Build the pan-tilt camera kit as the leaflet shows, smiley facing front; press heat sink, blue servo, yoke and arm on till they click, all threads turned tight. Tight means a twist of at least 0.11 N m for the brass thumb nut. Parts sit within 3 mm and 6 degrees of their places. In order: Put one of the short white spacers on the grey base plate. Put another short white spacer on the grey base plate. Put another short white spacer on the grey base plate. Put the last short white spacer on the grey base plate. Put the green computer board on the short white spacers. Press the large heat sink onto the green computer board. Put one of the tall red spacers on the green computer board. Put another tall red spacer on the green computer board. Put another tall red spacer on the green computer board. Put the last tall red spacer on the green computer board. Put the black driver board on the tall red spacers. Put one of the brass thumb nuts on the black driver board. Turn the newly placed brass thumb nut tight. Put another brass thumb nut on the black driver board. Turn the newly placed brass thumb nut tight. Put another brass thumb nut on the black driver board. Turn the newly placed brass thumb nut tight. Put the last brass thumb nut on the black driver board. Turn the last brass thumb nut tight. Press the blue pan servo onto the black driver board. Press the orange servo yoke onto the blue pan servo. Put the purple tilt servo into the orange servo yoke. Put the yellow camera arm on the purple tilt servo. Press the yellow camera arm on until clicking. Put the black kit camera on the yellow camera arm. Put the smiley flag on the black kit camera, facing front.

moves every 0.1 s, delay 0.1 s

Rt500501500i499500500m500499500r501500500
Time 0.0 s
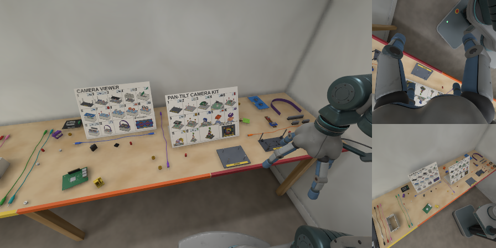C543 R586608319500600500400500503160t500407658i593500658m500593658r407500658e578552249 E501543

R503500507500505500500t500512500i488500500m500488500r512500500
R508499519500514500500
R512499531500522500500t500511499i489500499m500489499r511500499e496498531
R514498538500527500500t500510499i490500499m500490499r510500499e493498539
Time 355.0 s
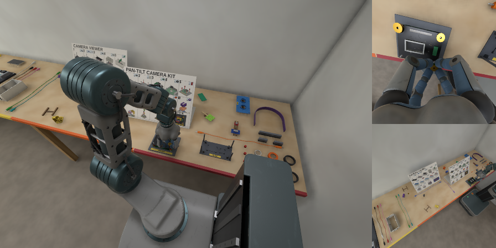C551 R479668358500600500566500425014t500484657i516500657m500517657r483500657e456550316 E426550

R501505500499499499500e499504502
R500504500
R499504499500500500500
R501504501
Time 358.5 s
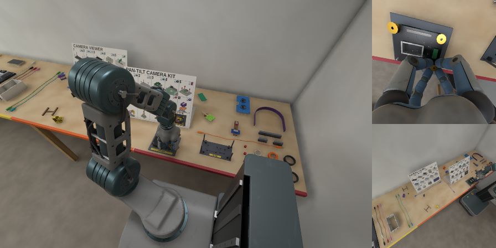C551 R480672358500600500566500425013t500484657i517500656m500517657r483500657e457551318 E426550

Ri496501499m499491496r505501498
Ri496501499r505501498
Rt500505497i496501498r505501498
Ri496501498r505501498
hold
Rt500505498i496501498m499492496r504501498
R500500499t500502499i498500499m500497498r502500499
Rt500499500i501500500m500501500r499500500
Rt500497500i503500500m500503500r497500500
Rt500496500i505500500m500505500r495500500
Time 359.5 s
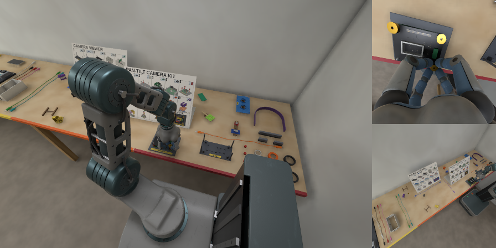C551 R480672358500600500566500425016t500483657i518500657m500518657r482500657e457551318 E426550

hold
Rt500497500i502500500
Rt500498500i501500500
Rt500498500i501500500
Ri501500501r499500501
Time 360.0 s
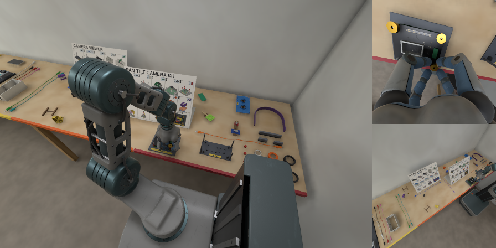C551 R480672357500600500566500425025t500478657i522500657m500522657r478500657e457551318 E426550

Rm500501501
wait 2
R500490500t500504501i495500500m500495500r506500500
R500481500500496500500m500494500
R501484500500476500500t500504501i494500500m500494500r506500500
R501494500500454501500t500506500i495500500m500494500r505500500
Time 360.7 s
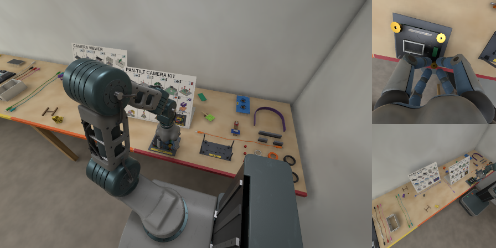C550 R480667358500600500571500429019t500481658i519500658m500519658r482500658e454550314 E426550

R500500501500442501500t500504498i495500498m500495498r505500498
R500500500500440500500t500502499i499500499m500499499r502500499
R500500500500439500500t500501500i499500500m500499500r501500500
R500500500500439500500
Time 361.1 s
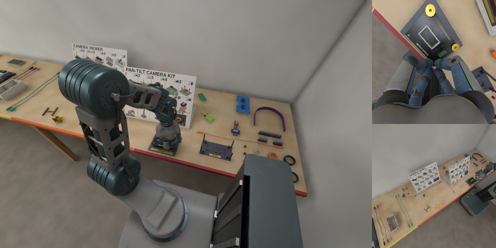C550 R480667357500600500600500503010t500485657i515500657m500514657r486500657e455550314 E426550

R500500500500440500500
R500500500500440500500
R500500500500440500500
R500500500500439500500
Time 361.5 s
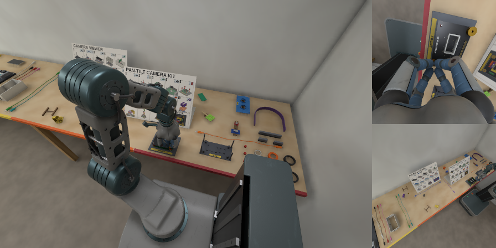C551 R480667358500600500562500579009t500486658i514500657m500514658r486500658e455550314 E426550

R500500500500439500500
R500500500500440500500
R500500500500440500500
R500500500500440500500e498503499
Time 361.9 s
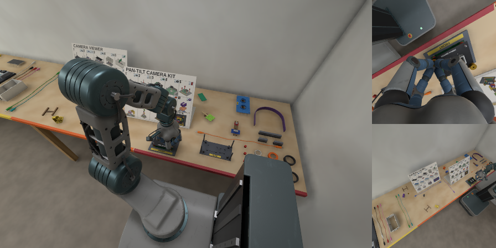C551 R480667357500600500479500598009t500486658i514500657m500514658r486500658e455549314 E426550

R500500500500440500500
R499500499500439500500
R500500500500439500500
R500500500500440500500
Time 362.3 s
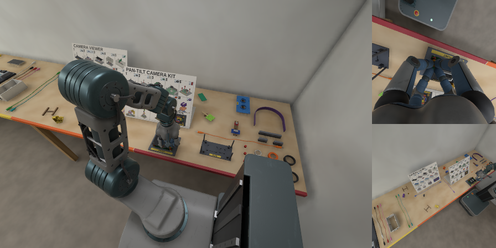C551 R480667357500600500411500546009t500486658i514500657m500514658r486500658e454550314 E426550

R500500500500440500500
R500500500500439500500
R500500500500439500500
R500501499500444500500
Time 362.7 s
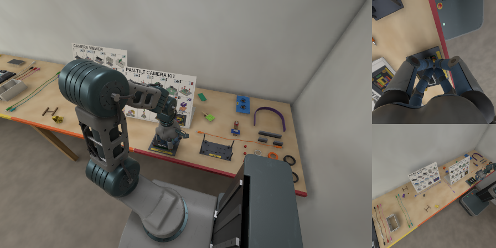C551 R480667358500600500404500472009t500486658i514500657m500514658r486500658e455550314 E426550

R500507499500464500500
R500512500500490500500
R500510501500522500500
R500504500500547500500
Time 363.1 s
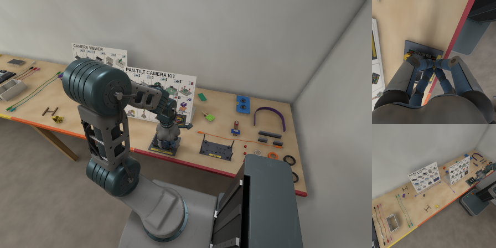C551 R480670357500600499428499431009t500486657i514500657m500514658r486500657e456551316 E426550

R500502500500560500500
R500502500500562499500
R500502500500562499500
R500502500500562500500i499500500
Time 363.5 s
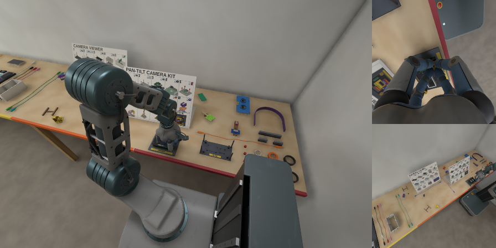C551 R480670358500600500400500495009t500486657i514500658m500514658r486500657e456551316 E426550

R501502500500563500500
R501502500499563500500
R500502499499562500500r499500500
R500502499500562500500
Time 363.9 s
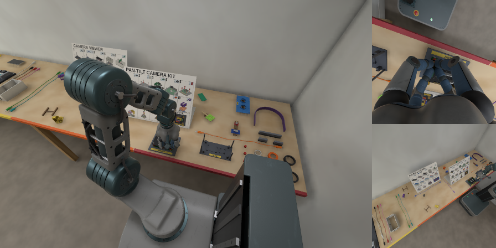C550 R480670358500600500441500581009t500486657i514500658m500514658r486500657e456551317 E426550

R500502499500563500500
R500502500500563500500
R500502500500562500500
R500502499500562500500m500499499
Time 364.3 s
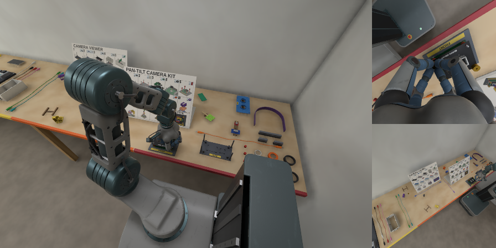C551 R480670358500600500526500597009t500486657i514500658m500515658r486500657e456551316 E426550

R500502499500562500500i499500499
R501502499500562500500
R500502499500563500500r500500501
R500502499500563500500m500498500
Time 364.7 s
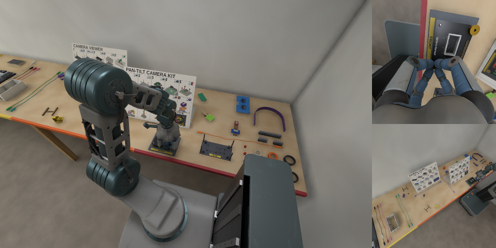C551 R480670358500600500591500542009t500486657i515500657m500514657r486500657e456551316 E426550

R500501500500562500500
R500501500500562500500
R500502500500562500500i498500500
R500502499500562500500r501500500
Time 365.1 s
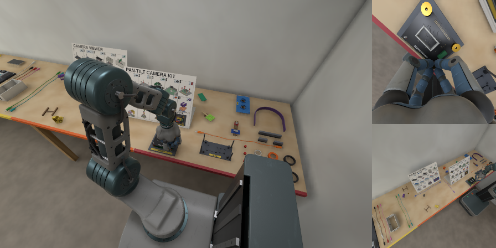C550 R480670358500600500590500456009t500486657i515500657m500514658r486500658e456551317 E426550

R500502499500563500500
R500502500500563500500
R500502500500562500500i498500499
R500501500500558500500r501500499
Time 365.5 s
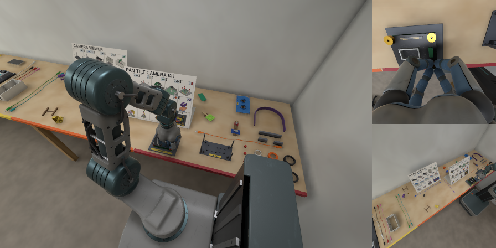C550 R480670358500600500523500403009t500486658i514500658m500514658r486500658e456551317 E426550

R500498500500538500500
R500495500
R500495500500503500500
Ri501500500m500501500
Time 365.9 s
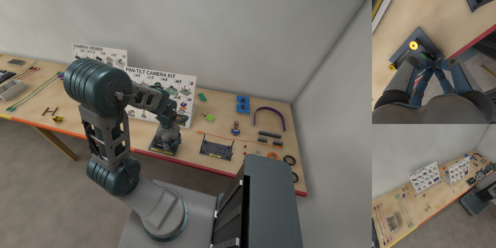C551 R480669357500600500479500402008t500486658i513500657m500513657r486500657e455550315 E426550

hold
hold
R500500500500476500500
R500500500500452500500
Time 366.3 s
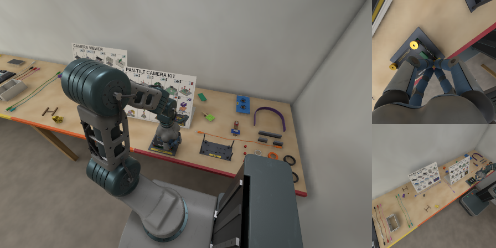C551 R480669358500600500490500400009t500486658i514500657m500514657r486500657e455550315 E426550

R500501500500441500500
R500501500500440500500
R500500500500439500500
R500500500500439500500
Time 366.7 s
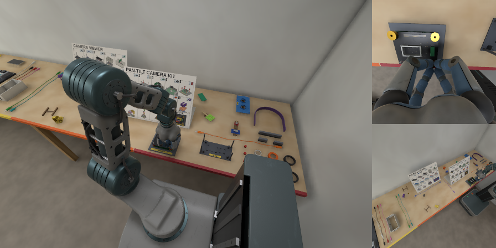C551 R480669358500600500570500428009t500486658i514500657m500514657r486500657e455550316 E426550

R500500499500440500500
R500500499500440500500
R500500500500440500500
R500500500500439501500e499503499
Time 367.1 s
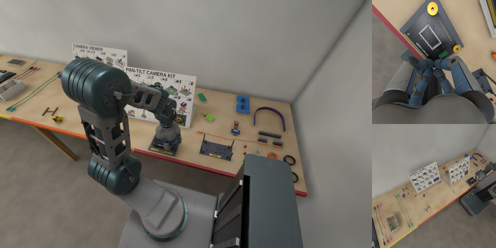C551 R480669357500600500600500496009t500486658i514500657m500514657r486500657e455550315 E426550

R500500500500439501500
R500500500500440500500
R500500501500440500500
R500500500500440500500
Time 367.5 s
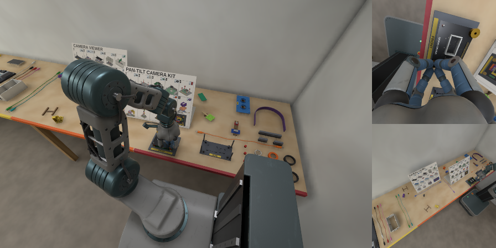C551 R480668358500600500567500574009t500486658i514500657m500514657r486500657e455550315 E426550

R500500499500440500500
R500500500500440500500
R500500501500439500500
R500500500500439500500
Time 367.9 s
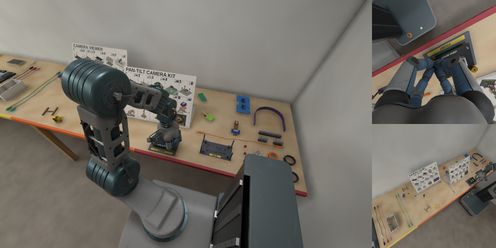C551 R480669357500600500476500597009t500486658i514500657m500514657r486500657e455550315 E426550

R500500499500440500500
R500500500500440500500
R500500500500439500500
R500500500500439500500
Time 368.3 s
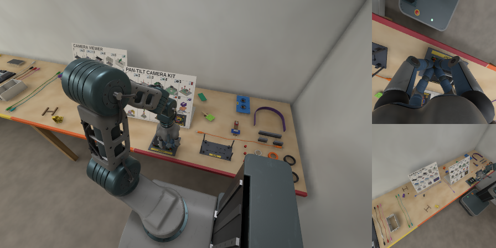C551 R480669357500600500410500543009t500486658i514500657m500514657r486500657e455550315 E426550

R500500500500440500500
R500500500500440500500
R500500500500440500500
R500500500500444500500
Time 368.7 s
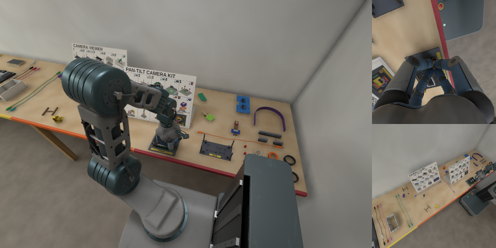C551 R480669357500600500409500459009t500486658i514500657m500514657r486500657e455550316 E426550

R500504500500464500500
R500507500500490500500
R500505500500522500500
R500502500500547500500r499500500
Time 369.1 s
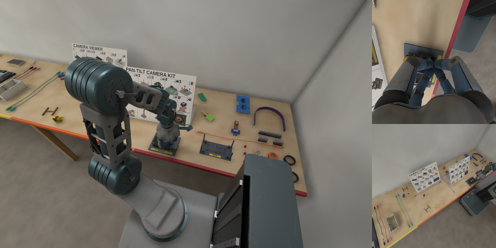C550 R480670358500600500418500442009t500486657i514500657m500514657r487500657e456550317 E426550

R500502500500559500500r499500501
R500502500500562500500
R500502500500563500500i500500501r499500501
R500502500500563500500
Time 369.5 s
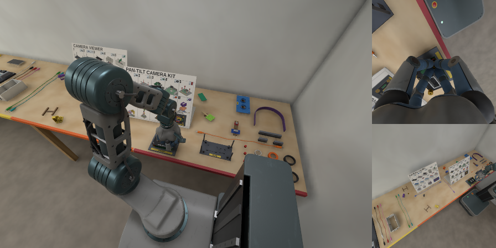C550 R480670358500600500403500524009t500486657i514500657m500514657r487500657e456550317 E426550

R500502500500562500500
R500502500499562500500
R500502500499563500500r498500501
R500502500500563500500
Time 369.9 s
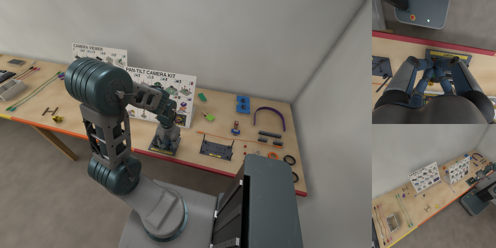C551 R480670358500600500457500590009t500486657i514500658m500514657r487500657e456550317 E426550

R500502499500562500500
R500502499500562500500
R500502500499563500500i500500499
R500502499500563500500m500499500
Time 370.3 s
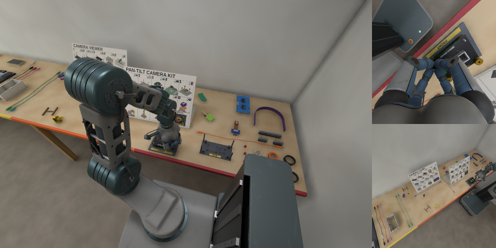C550 R480670358500600500543500590009t500486657i514500658m500514657r486500657e456550317 E426550

R500502499500562500500
R500502499500562500500
R500502500500563500500
R500502499500563500500
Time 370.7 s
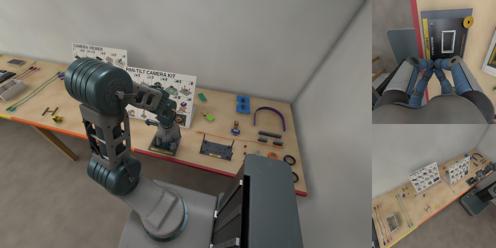C551 R480670358500600500597500524009t500486657i514500657m500514658r486500658e456551316 E426550

R500502499500562500500
R500502499500562500500
R500502499500563500500
R500502499500563500500i500500501
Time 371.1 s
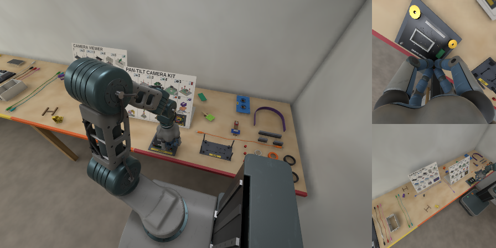C550 R480670358500600500580500440009t500486658i514500657m500514657r486500658e456551316 E426550

R500502500499563500500
R500502500499562500500i499500501
R500502499500562500500i499500500
R500501499500559500500
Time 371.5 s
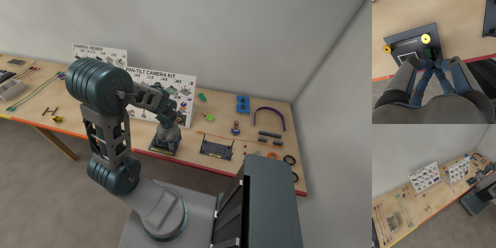C551 R480670358500600500516500401009t500486658i514500658m500514658r485500658e456551317 E426550

R500498500500538500500t500501500
R500495500500515500500r500500501
R500495500r501500500
R500497500500501500500
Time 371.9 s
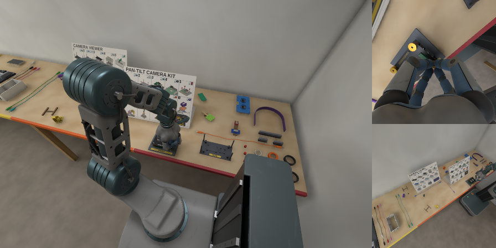C550 R480669358500600500472500404008t500487658i514500658m500514657r485500658e455550315 E426550

R500500500t500499500r501500499
Rm500501500
hold
R500500500500487500500
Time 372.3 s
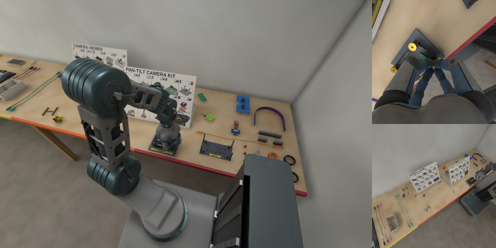C551 R480669357500600500471500404009t500486658i514500658m500514657r486500658e455550315 E426550

R500500500500463500500
R500500500500445500500
R500500500500438500500
R500500500500438500500
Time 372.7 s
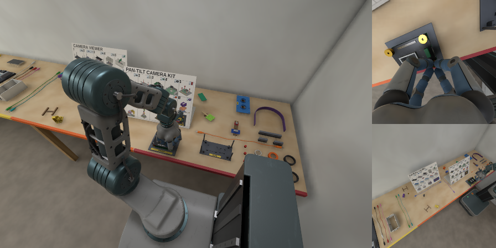C551 R480669357500600500538500407010t500486658i514500658m500514657r486500657e455550315 E426550

R500500500500438500500
R500500500500438500500
R500500500500437501500
R500500500500437501500
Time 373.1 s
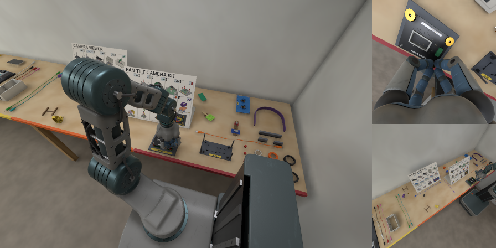C551 R480669357500600500596500472010t500486658i514500658m500514657r486500657e456550316 E426550

R500500500500438500500
R500500500500438500500e498502499
R500500500500438500500
R500500499500438501500
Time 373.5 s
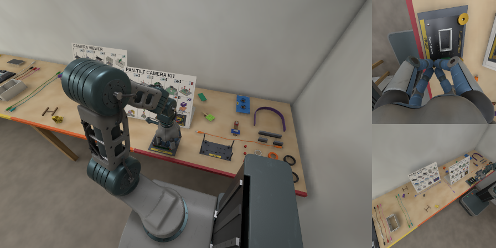C551 R480669357500600500588500548010t500486658i514500658m500514657r486500657e455550315 E426550

R500500500500438501500
R500501500500438500500
R500500500500438500500
R500500500500438500500
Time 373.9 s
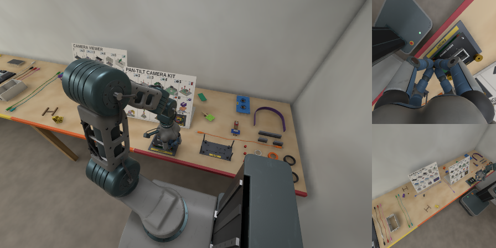C550 R480669357500600500506500600010t500486658i514500658m500514657r486500657e456550316 E426550

R500500501500438500500
R500500500500437500500
R500500500500437500500
R500500500500438500500
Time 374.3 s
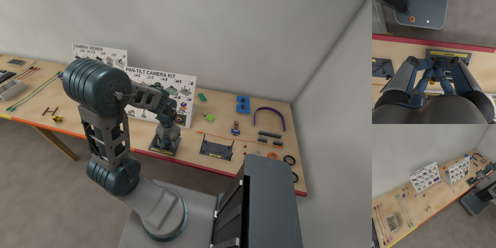C551 R480669357500600500425500566010t500486658i514500658m500514657r486500657e455550316 E426550

R500500500500438500500
R500500500500438500500
R500500500500438501500
R500500500500438501500
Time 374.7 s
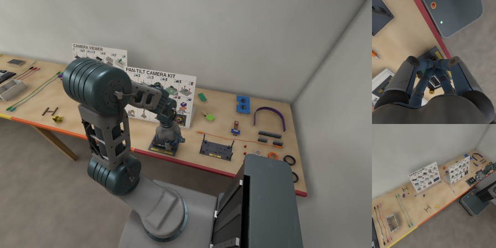C551 R480669358500600500400500494010t500486658i514500658m500514657r486500657e456550316 E426550

R500500500501438500500e498502498
R499502499501451500500
R499505499500475500500
R500506500500506500500
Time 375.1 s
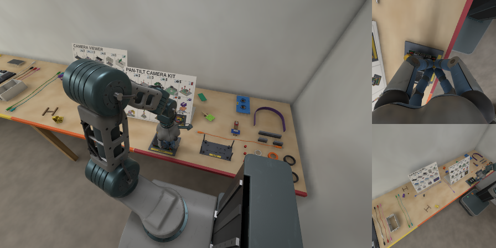C550 R480669358500600500432500427010t500486658i514500658m500514657r486500657e456551316 E426550

R501504501500536500500
R500502500500555499500
R500502500499562500500i501500500m500499500
R500502500500563500500
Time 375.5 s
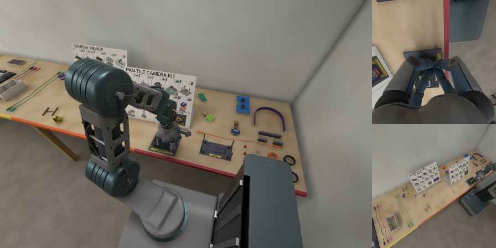C551 R480670358500600500402500481009t500486657i514500658m500515658r486500657e456551316 E426550

R500502500500562500500
R500502499499562500500
R500502499499563500500
R500502499500563500500t500499501
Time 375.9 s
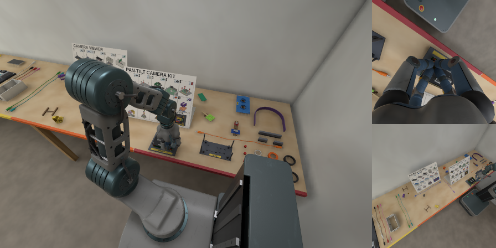C551 R480670358500600500423500564009t500486657i514500657m500514658r486500657e456551316 E426550

R500502499500562500500
R500502499499562500500r499500501
R500502500499563500500
R500502499500563500500
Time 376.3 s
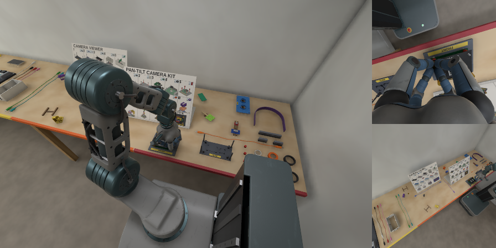C551 R480670358500600500490500599010t500486658i514500657m500515658r486500658e456551316 E426550

R500502499500563500500
R500502499500562500500m500498499
R500502500500562500500
R500502499500563500500
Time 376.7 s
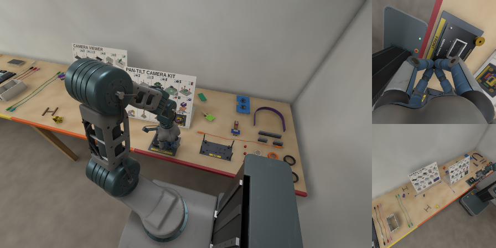C551 R480670358500600500571500571010t500486658i514500658m500514658r486500658e456551317 E426550

R500502499500563500500
R500502499500562500500r500500499
R500502500500562500500
R500502500500563500500i499500499
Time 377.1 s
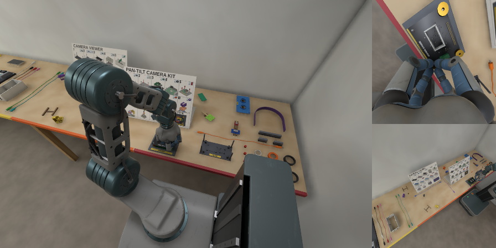C550 R480670358500600500598500479009t500486658i514500658m500514657r485500657e456551317 E426550

R500502500500563500500t500500499
R500502499500562500500i499500500r501500500
R500501499500562500500
R500501500500563500500
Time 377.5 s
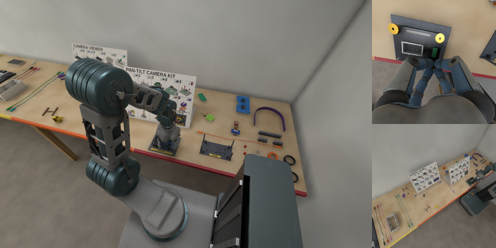C551 R480671358500600500556500417010t500485657i514500657m500514657r485500657e456551317 E426550

R500502500499563500500t500502499i497500498m500496498r503500498
R500499500499549500500t500505498i493500496m500492496r507500496
R500495500500526500500
R500494500
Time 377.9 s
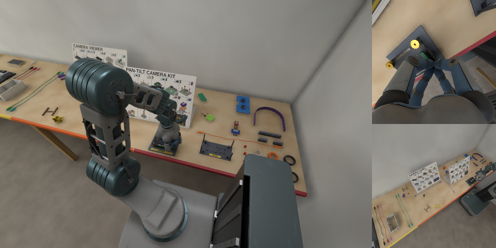C551 R480670357500600500482500402004t500488656i511500656m500511656r488500656e456551316 E426550

Rt500498502i503500502m500503502r498500502
R500499500
Rt500498501
Rm500501500
R500500500500496500500
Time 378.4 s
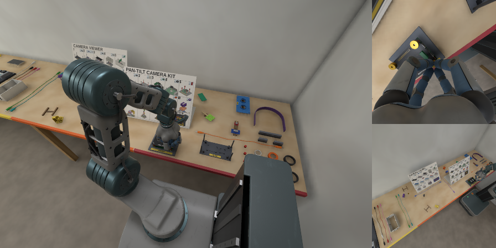C551 R480669357500600500481500402009t500486658i514500657m500514658r486500657e455550315 E426550

R500501500500476500500
R500501500500454500500
R500500500500442500500
R500500500500440500500
